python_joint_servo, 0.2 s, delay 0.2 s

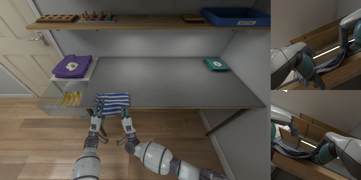R joints 29 19 -68 83 -118 -71 130, 574 84 810, 98 20 -5, 5 1 100, 0, tips 21 45 154, 30 65 156, 4 66 155. L joints 3 0 11 87 159 -55 -152, 586 234 808, 98 -20 -5, -5 1 -100, 119, tips 21 12 152, 30 -128 154, 5 -128 154. Torso joints 521. Base. Head 0 49. Camera 163 0 1492, 66 0 -75, 0 -100 0
right.servo_j([0.508, 0.329, -1.189, 1.451, -2.062, -1.243, 2.271])
right.gripper.move(0.000)
right.move_thumb(0.021, 0.045, 0.154)
right.move_index(0.030, 0.065, 0.156)
right.move_middle(0.004, 0.066, 0.155)
left.servo_j([0.057, -0.001, 0.190, 1.526, 2.781, -0.955, -2.660])
left.gripper.move(0.119)
left.move_thumb(0.021, 0.012, 0.152)
left.move_index(0.030, -0.128, 0.154)
left.move_middle(0.005, -0.128, 0.154)
torso.move(0.521)
base.move(0.000, 0.000, 0.000)
head.move(-0.001, 0.850)

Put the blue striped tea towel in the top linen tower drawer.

right.move_thumb(0.027, 0.087, 0.134)
right.move_index(0.028, 0.036, 0.142)
right.move_middle(0.007, 0.053, 0.148)
left.servo_j([0.034, 0.003, 0.196, 1.572, 2.779, -0.937, -2.643])
left.move_thumb(0.022, 0.012, 0.152)
left.move_middle(0.006, -0.128, 0.154)
head.move(0.000, 0.848)
